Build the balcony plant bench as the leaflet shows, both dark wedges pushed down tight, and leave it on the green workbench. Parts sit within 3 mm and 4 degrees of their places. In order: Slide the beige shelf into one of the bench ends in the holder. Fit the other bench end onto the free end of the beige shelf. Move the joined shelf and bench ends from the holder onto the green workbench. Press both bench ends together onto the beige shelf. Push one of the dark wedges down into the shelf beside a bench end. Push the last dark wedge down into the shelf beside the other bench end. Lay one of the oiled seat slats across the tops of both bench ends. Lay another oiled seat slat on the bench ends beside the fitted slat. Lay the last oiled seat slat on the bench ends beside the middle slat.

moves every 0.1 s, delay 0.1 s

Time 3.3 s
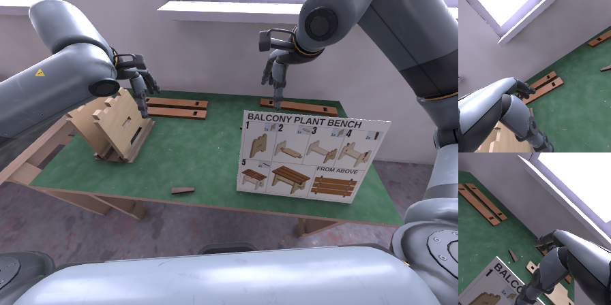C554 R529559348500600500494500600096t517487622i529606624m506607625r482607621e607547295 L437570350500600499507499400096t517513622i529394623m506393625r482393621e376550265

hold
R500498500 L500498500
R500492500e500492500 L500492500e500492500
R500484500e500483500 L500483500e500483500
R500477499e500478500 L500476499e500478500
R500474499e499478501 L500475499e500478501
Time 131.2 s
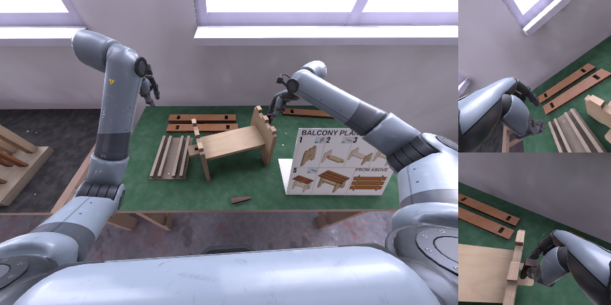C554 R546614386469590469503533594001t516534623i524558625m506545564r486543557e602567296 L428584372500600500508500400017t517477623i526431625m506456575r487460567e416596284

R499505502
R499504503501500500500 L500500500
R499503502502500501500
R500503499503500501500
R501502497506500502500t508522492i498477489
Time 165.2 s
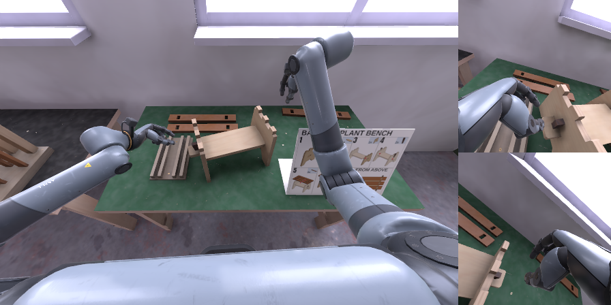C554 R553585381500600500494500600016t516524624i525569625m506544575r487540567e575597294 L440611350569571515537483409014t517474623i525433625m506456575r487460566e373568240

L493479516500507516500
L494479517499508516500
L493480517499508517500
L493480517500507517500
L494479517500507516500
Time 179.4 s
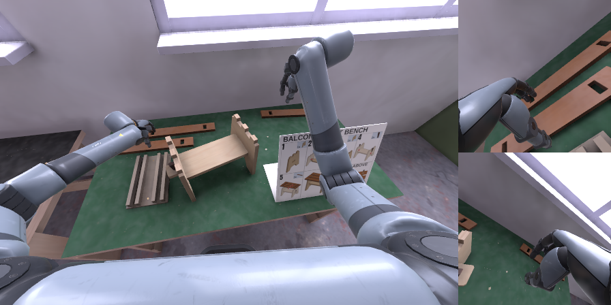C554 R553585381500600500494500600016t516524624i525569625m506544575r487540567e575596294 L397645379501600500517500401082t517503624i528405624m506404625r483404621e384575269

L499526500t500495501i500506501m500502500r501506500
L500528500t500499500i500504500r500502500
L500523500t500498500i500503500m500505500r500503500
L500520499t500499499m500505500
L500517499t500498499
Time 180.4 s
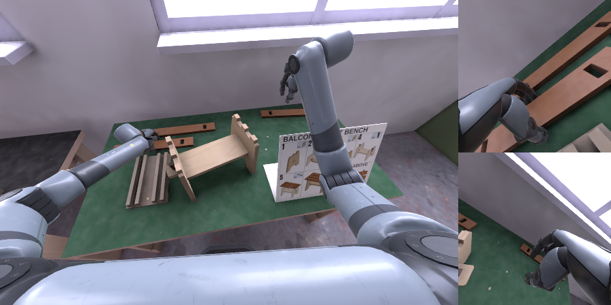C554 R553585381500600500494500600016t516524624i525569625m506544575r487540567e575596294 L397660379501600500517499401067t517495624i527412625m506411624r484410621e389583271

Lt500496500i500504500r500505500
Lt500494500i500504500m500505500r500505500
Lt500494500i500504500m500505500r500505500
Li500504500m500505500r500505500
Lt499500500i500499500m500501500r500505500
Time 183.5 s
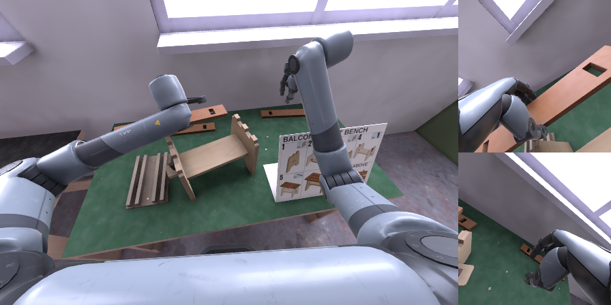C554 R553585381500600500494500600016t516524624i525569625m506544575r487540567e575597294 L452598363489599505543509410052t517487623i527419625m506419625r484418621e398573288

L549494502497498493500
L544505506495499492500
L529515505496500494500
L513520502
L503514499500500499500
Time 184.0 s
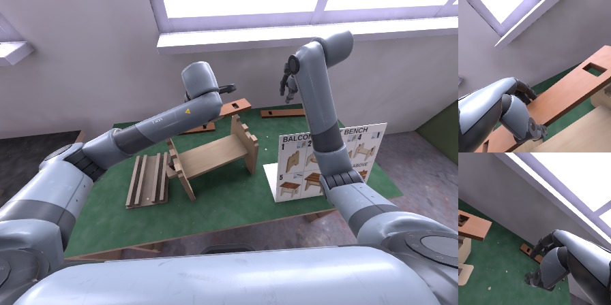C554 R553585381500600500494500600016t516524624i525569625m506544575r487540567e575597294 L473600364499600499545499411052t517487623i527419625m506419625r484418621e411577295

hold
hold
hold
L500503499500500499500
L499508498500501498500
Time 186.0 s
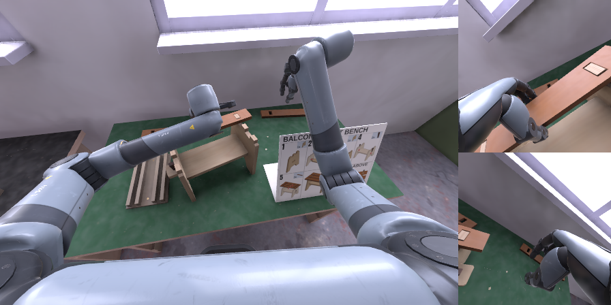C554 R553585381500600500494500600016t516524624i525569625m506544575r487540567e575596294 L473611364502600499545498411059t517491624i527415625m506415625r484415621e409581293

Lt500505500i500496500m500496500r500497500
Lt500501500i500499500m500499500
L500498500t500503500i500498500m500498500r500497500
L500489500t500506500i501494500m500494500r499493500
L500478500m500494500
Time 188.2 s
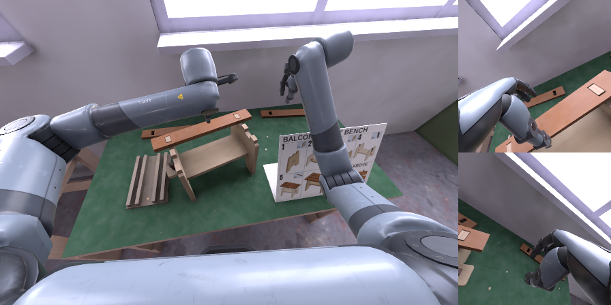C554 R553585381500600500494500600016t516524624i525569625m506544575r487540567e575597295 L473591364501600499545498411082t517502624i528404625m506404625r483404621e404551299

Le496462498
hold
hold
hold
hold
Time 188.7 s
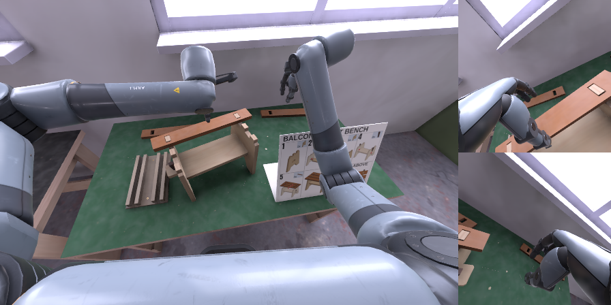C554 R553584381500600500494500600016t516524624i525569625m506544575r487540567e575596295 L473590364502600499545498411082t517502624i528404625m506404625r483404621e403541298

B501500498
B505500488
B511500471
R503501501 L503501502 B518499454
B522499445
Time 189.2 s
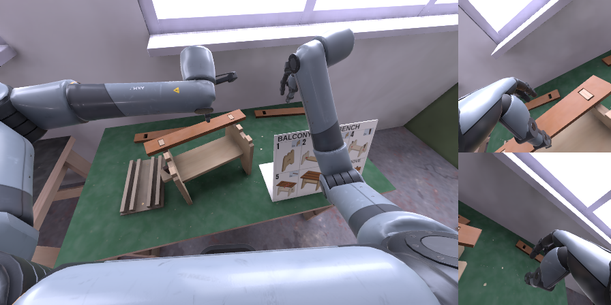C554 R553584382501600500494500600016t516524624i525569625m506544575r487540567e576596296 L474590364502600499545498411082t517502624i528404625m506404625r483404621e404541300

B524499443
B524499444
B521499448
B516500459
B510500474
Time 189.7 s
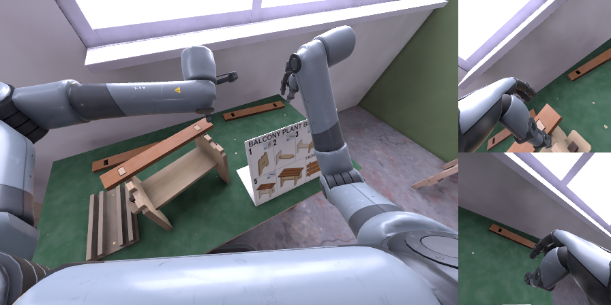C555 R553584381500600500494500600016t516524624i525569625m506544575r487540567e575596294 L474590364502600498545498411082t517502624i528404625m506404625r483404621e403541298

R499499499
R497499499 L497499498e499495499
Le499495499
hold
hold
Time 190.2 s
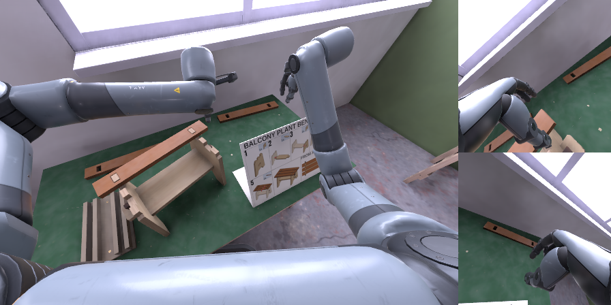C554 R553584382500600500494500600016t516524624i525569625m506544575r487540567e576596295 L473590364502600499545498411082t517502624i528404625m506404625r483404621e403540299

hold
hold
R499499499 L499499499
hold
hold
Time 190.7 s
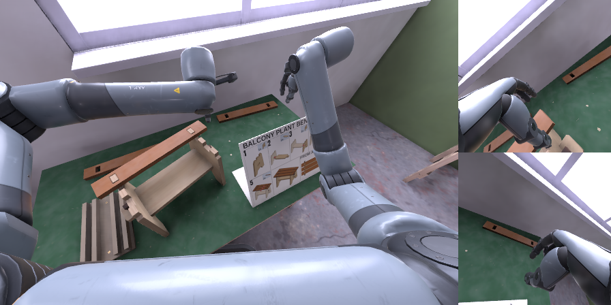C554 R553585382500600500494500600016t516524624i525569625m506544575r487540567e575596295 L473590364502600499545498411082t517502624i528404625m506404625r483404621e403540299

L492485500
L481470499
L470466498
L462475497
L457498498e475495475
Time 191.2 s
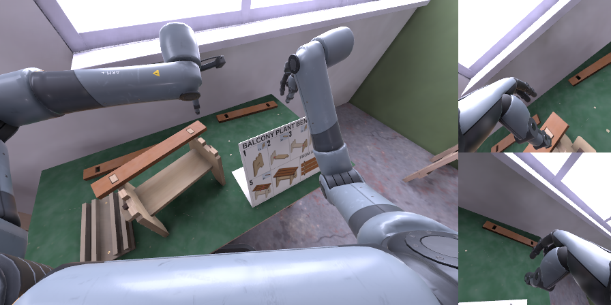C554 R553585382500600500494500600016t516524624i525569625m506544575r487540567e575596295 L462578363502600499545498411082t517502624i528404625m506404625r483404621e395535291

L456520499500499500500e474502473
L457531499
L457533499
L459533498
L459533498500499501500
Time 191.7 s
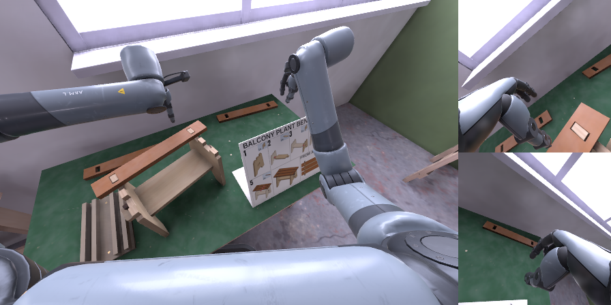C554 R553585381500600500494500600016t516524624i525569625m506544575r487540567e575596295 L438593362502600499546498411082t517502624i528404625m506404625r483404621e383538277

L458534498
L458534498
L458534498e489502478
L459532498e492501482
L458532499e493503484
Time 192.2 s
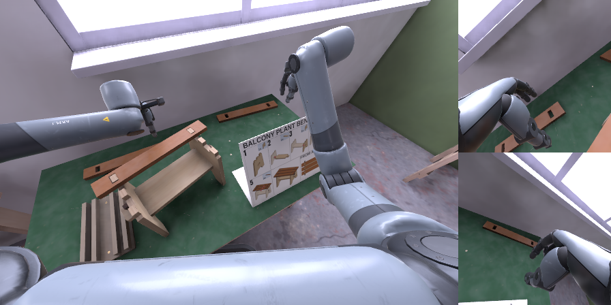C554 R553584381500600500494500600016t516524624i525569625m506544575r487540567e575596295 L416611361501600499546498411082t517502624i528404625m506404625r483404621e377540265

L459534498e494505486
L458534498501499500500e495505488
L458533498
L458533498
L458533498
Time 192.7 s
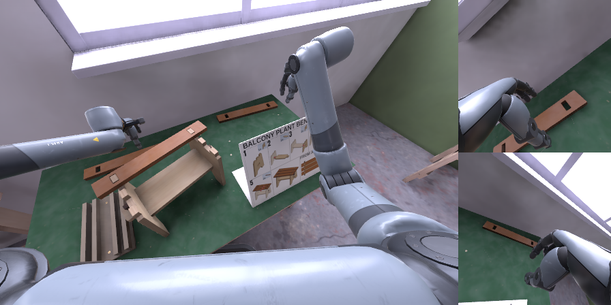C554 R553585382500600500494500600016t516524624i525569625m506544575r487540567e575596295 L393629359502600499547498412082t517502624i528404625m506404625r483404621e374544260

L459532499500499501500
L461531499
L468527499
L475520498
L487510499
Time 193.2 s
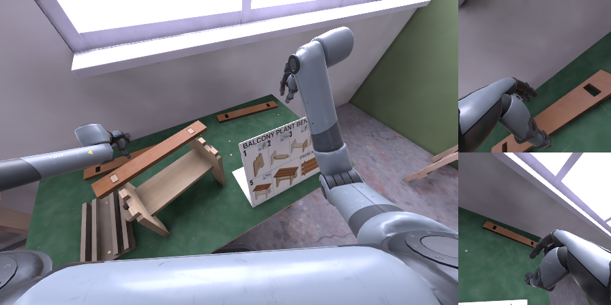C554 R553585381500600500494500600016t516524624i525569625m506544575r487540567e575596294 L374645358501600499547498412082t517502624i528404625m506404625r483404621e375550260

L496503499
hold
hold
hold
hold
L501513500501499500500t500499500r500503500
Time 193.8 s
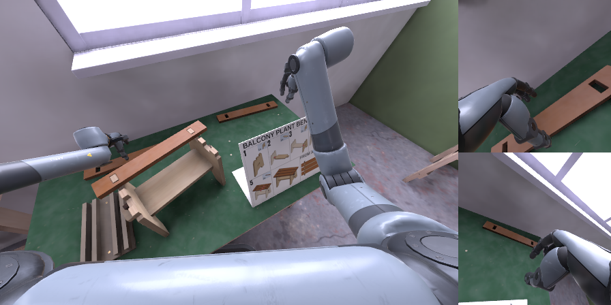C554 R553585381500600500494500600016t516524624i525569625m506544575r487540567e575596295 L373645358501600499548499412082t517502624i528404625m506404625r483404621e374551260

L502525500t500493501i500504501m500502500r501506500
L502527500t500498500i500502500r500501500
L501522501t500496500i500504500m500505500r500503500e504513507
L501519500e504511507
L501516500i500500499m500501500
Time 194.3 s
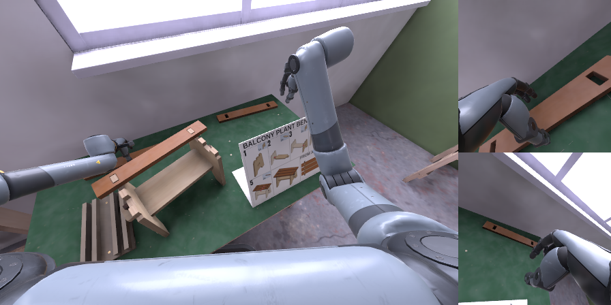C554 R553585381500600500494500600016t516524624i525569625m506544575r487540567e575596294 L374657358501600500548499412073t517498624i528408625m506408625r483408621e376558263

L500509499t500488500i500506500m500503500
L500503500t499500500i500501500m500501500
hold
Lt500500499i500502500m500503500r500502500
Lt500498500i500504500m500505500r500505500
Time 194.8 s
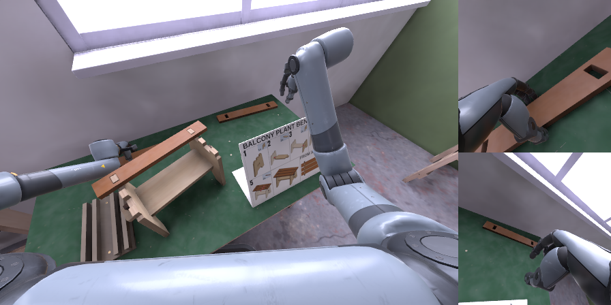C554 R553585381500600500494500600016t516524624i525569625m506544575r487540567e575597294 L374660358501600500548500412068t517495624i527411625m506410625r484410621e377560263

Lt500497500i500504500m500505500
Lt500496500i500504500m500505500r500505500
Li500505500m500505500r500505500
Lt500497500m500505500r500505500
Lt500501500i500505500m500501500r500505500
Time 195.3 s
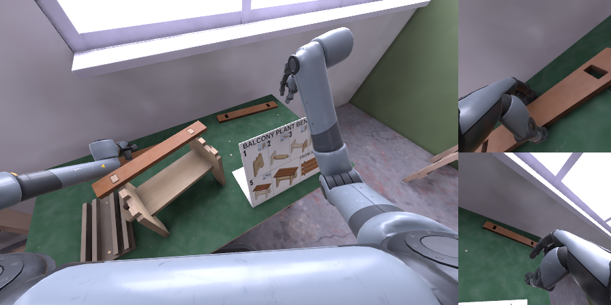C554 R553585381500600500494500600016t516524624i525569625m506544575r487540567e575597294 L374660358501600500548500412056t517490624i527418625m506418625r484418621e377560263

Lt500495500i500502500m500501500r500501500
Lt501482498i499508499m500504499r500502500
Lt502470495i499513498m500508498r500503499
Lt502469494i499515498m500509498r500504499
Lt502468493i499517497m500511498
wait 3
L500487500
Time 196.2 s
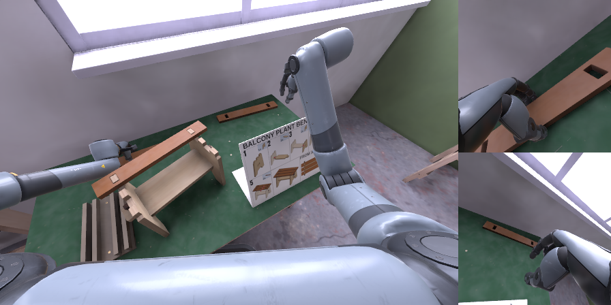C554 R553585381500600500494500600016t516524624i525569625m506544575r487540567e575597294 L374660358501600500548499412052t517488624i527420625m506419625r484419621e377560263

L500474500
L500465500
L501463499
L500458499
L500453500
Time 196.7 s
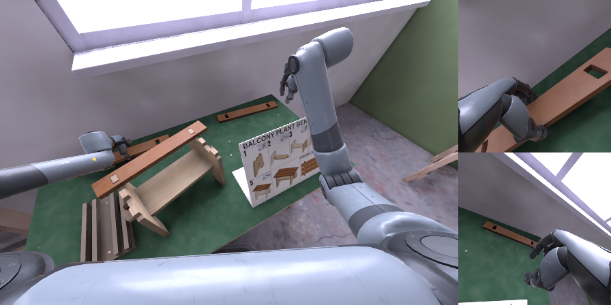C554 R553585381500600500494500600016t516524624i525569625m506544575r487540567e575597294 L374646358501600500548500413052t517488624i527420625m506419625r484418621e374550259

L500451500
L500450500
L500450499
L501449500
L501451500
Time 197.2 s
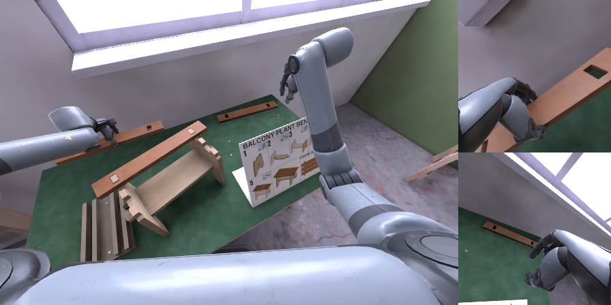C554 R553585381500600500494500600016t516524624i525569625m506544575r487540567e575597294 L374620358501600500548500413052t516488624i527420625m506419625r484418621e373537252

L500454500
L500462499
L500470499
L501483500
hold
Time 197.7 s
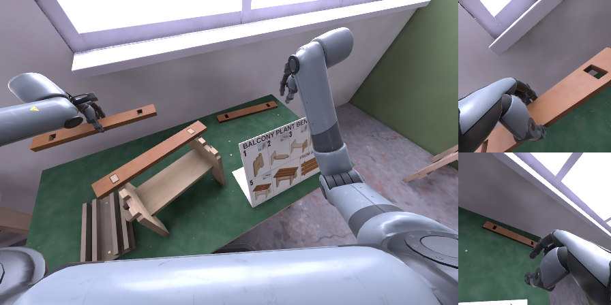C554 R553585381500600500494500600016t516524624i525569625m506544575r487540567e575597294 L374600358501600500548500412052t516488624i527420625m506419625r484418621e374531248

Lt504469493
hold
hold
hold
B499500504
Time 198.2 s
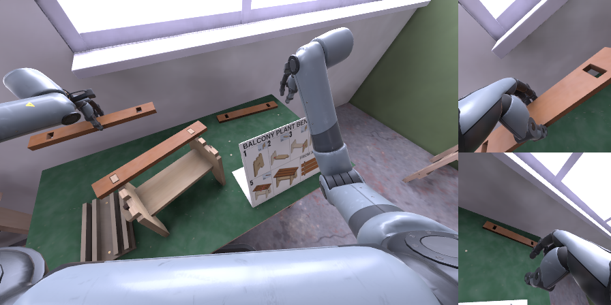C554 R553585381500600500494500600016t516524624i525569625m506544575r487540567e575597294 L374600358501600500548500412052t518488624i527419625m506419625r484419621e374531248

B495500514
B489500530
R498498498 L498498496 B483499547
B479499560
L497498495501499499500 B476498569
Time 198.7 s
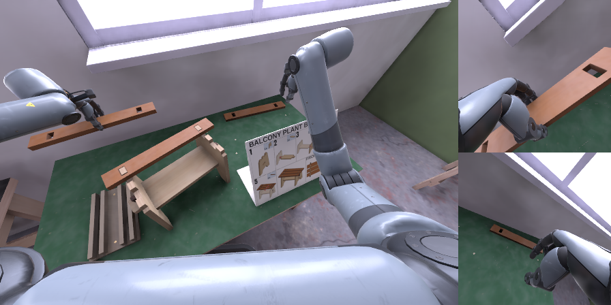C555 R553586381500600500494500600016t516524624i525569625m506544575r487540567e573596294 L374600358500600500548499413052t518488624i527419625m506419625r484419621e373531243

R499499498 L499498498t501469493i499518497 B474498573
B473498575
B473498571
B476498566
B479498557
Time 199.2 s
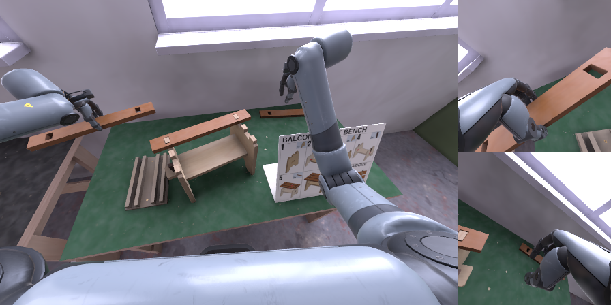C554 R552585382500600500494500600016t516524624i525569625m506544575r487540567e574597295 L373600358501600500549500413052t517488623i527420625m506419625r484418621e373531243

B484499544
R502501501 L502500502 B489499527
L504499503 B495499511
R505502502
hold
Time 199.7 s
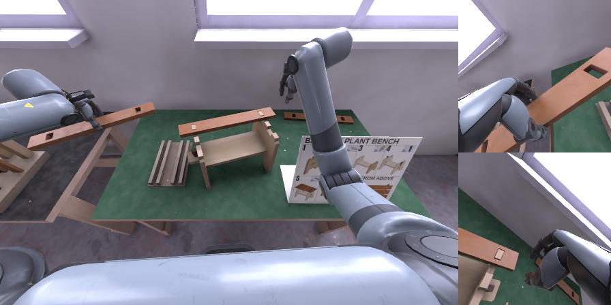C554 R553585382500600500494500600016t516524624i525569625m506544575r487540567e576597295 L374599358502600501549500413052t517488623i527420625m506419625r484418621e374531249

L501499501
hold
hold
hold
hold
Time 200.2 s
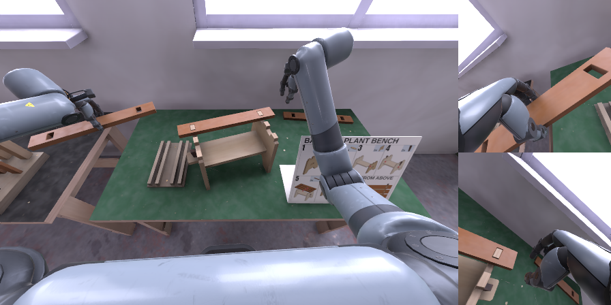C554 R553585382500600500494500600016t516524624i525569625m506544575r487540567e576597295 L374599358501600500549500413052t517488623i527420625m506419625r484418621e374531248

L519498500500501500500 B500500500
L537498499501501501500
L549498498502502501500
L553498498502502501500
L556498499501503501500
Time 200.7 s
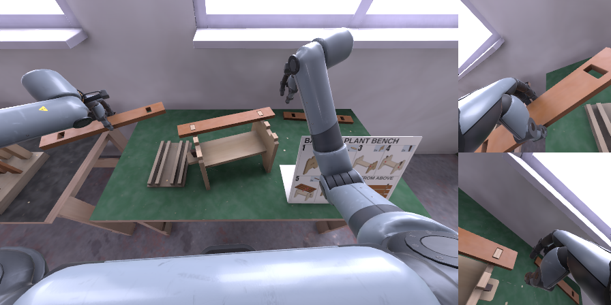C554 R553585382500600500494500600016t516524624i525569625m506544575r487540567e575597294 L390599358500600502547502412052t517488623i527420625m506419625r484418621e374533251

L556498499501503500500
L556498499501502500500
L555498499501502501500e506510526
L556498499501503501500e508508528
L556498498501503500500
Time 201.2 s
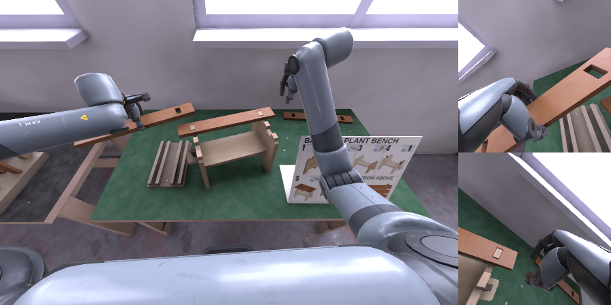C554 R553585382500600500494500600016t516524624i525569625m506544575r487540567e575597294 L420598358499600505543505410052t517488623i527420625m506419625r484418621e376538263

L556498498502502500500t503469493r500504500
L555497499502502501500
L555498499501503501500
L555498498501503500500e524512537
L556498498502503500500e528510536
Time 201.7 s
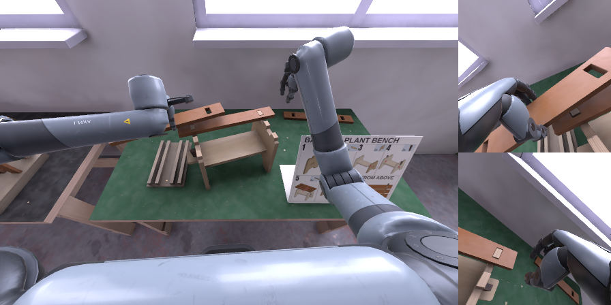C554 R553585382500600500494500600016t516524624i525569625m506544575r487540567e575596294 L450597358498600507539508408052t517488623i527420625m506419625r484418621e386545282

L555499498502502501500e533508536
L555499498501502501500e536508534
L555497499502503500500e540506532
L555498499502503500500e543507529
L554498498502502501500e545504526
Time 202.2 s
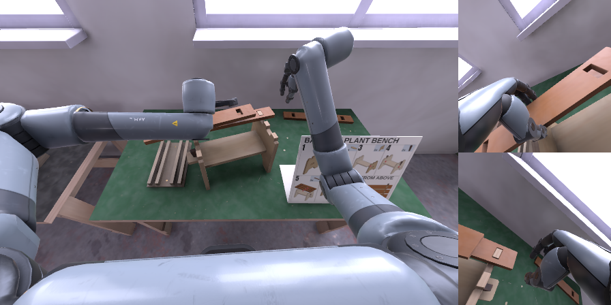C554 R553585382500600500494500600016t516524624i525569625m506544575r487540567e575596294 L480598358497599511535511407052t517488623i527420625m506419625r484418621e406550300

L552498498501502501500e545502522
L547500498501503500500e539502516
L531509499
L514517499501501500500
L503513499
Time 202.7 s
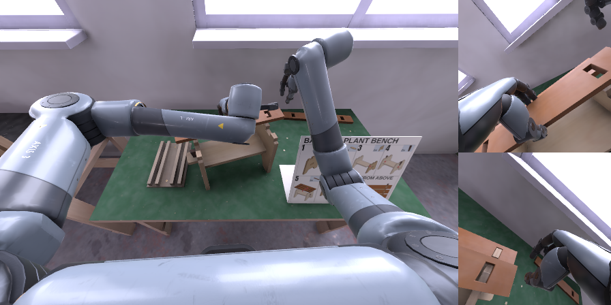C554 R553585382500600500494500600016t516524624i525569625m506544575r487540567e575597294 L502600358496599512532513406052t517488623i527420625m506419625r484418621e423553308

hold
hold
hold
hold
L499503499
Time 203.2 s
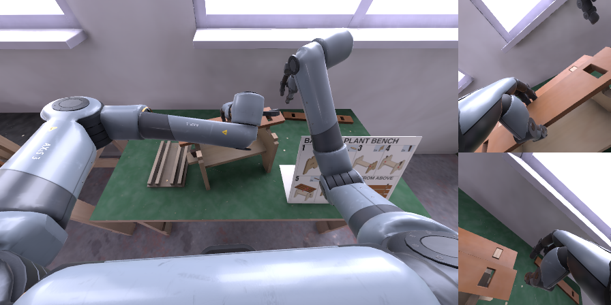C554 R553585382500600500494500600016t516524624i525569625m506544575r487540567e575597294 L503603358496599513531514406052t517488623i527420625m506419625r484418621e423553308

L498506498
L498507499
L499505499
L500504499
L500505499
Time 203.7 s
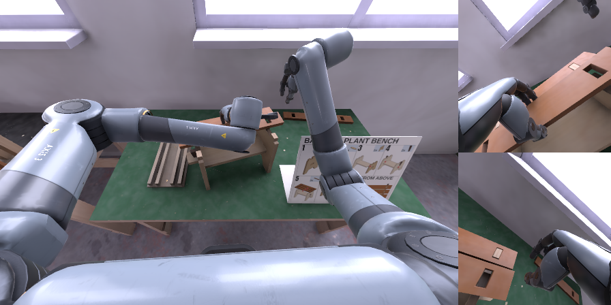C554 R553585382500600500494500600016t516524624i525569625m506544575r487540567e575597294 L502606358496599513531514406052t517488623i527420625m506419625r484418621e423555308

L500506500
L500508500t503476496i499513498m500508498r500503500
Lt501492500i500504500m500503500r500501500
Lt500501500i500499500m500499500r500499500
Lt500501500i500499500m500499500r500499500
